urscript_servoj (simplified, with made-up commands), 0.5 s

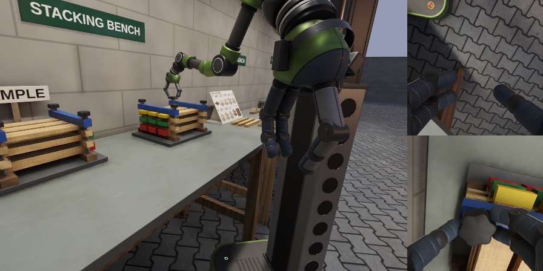R joints 59 19 83 20 -67 148, 404 -685 205, 0 0 -100, -87 49 0, 30, tips 0 -23 145, 12 23 146, -12 24 146. L joints 40 -11 128 -32 -91 -133, 296 475 259, 0 0 -100, -9 100 0, 37, tips 0 28 145, 12 -26 146, -12 -27 147. Torso joints 816. Base. Camera 460 709 354, -18 -94 -28, -98 18 4
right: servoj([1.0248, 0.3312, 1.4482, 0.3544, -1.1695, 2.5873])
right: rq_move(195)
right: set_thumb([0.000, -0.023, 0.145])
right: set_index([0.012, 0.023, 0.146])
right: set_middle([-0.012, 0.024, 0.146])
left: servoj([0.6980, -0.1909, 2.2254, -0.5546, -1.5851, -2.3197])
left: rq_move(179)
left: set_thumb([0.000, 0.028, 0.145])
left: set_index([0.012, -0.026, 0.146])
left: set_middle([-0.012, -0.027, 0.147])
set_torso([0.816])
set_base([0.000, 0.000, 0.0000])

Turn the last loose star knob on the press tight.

right: servoj([1.0475, 0.3588, 1.4103, 0.4849, -1.2586, 2.3562])
right: rq_move(178)
right: set_thumb([0.000, -0.027, 0.145])
right: set_index([0.012, 0.027, 0.146])
right: set_middle([-0.012, 0.028, 0.146])
left: servoj([0.6969, -0.1916, 2.2264, -0.5553, -1.5856, -2.3190])
left: set_middle([-0.012, -0.026, 0.146])
set_base([0.000, 0.000, 0.0002])
